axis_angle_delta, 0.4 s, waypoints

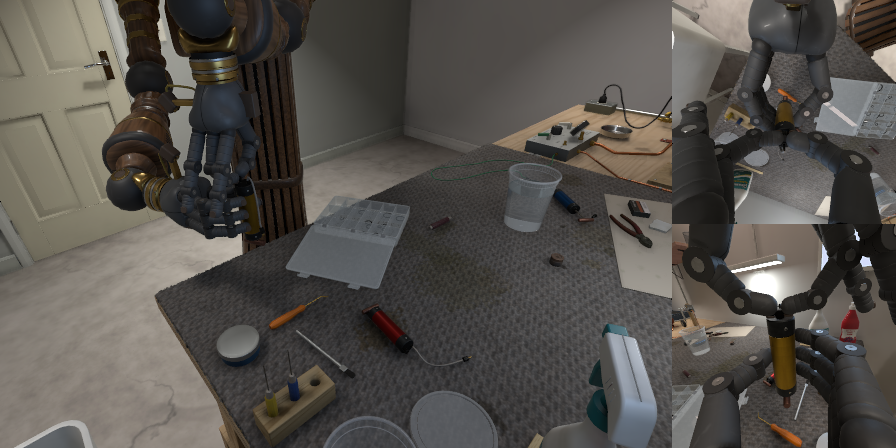R 716 88 249, 39 92 0, 92 -39 0, 22, tips 0 -21 144, 23 19 146, 0 19 146, -23 19 146. L 716 85 297, 0 2 -100, -92 39 0, 2, tips 0 12 128, 23 -89 140, 0 -8 130, -23 -89 140. Camera 1251 217 543, -85 2 -53, 5 100 -4

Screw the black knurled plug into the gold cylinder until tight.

right position: 0.0 0.0 0.0; rotation: -0.08 -0.97 0.23 0.1; gripper: 0.7; thumb: 0.0 3.1 -1.6; index: 0.0 -1.7 -0.6; middle: 0.0 -1.7 -0.6; ring: 0.0 -1.7 -0.6
left position: 0.0 0.1 0.0; rotation: 0.00 0.02 -1.00 43.5; gripper: 0.0; thumb: 0.0 -0.5 -0.3; index: 0.0 0.0 0.1; middle: 0.0 0.9 -0.5; ring: 0.0 0.8 0.4
